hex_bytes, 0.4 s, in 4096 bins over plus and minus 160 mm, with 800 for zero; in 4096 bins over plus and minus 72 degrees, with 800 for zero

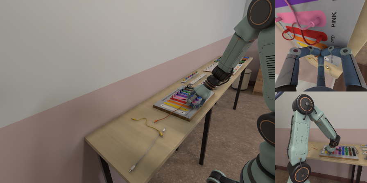R 265 455 723, -59 80 14, 12 25 -96, 5, tips 0 -11 133, 7 4 131, -10 6 133. Base. Camera 495, -4 42 91, 100 9 0

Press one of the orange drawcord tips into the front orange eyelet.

7E67D07F08118137EFFFF8007E881880F8038057E880F819800800800
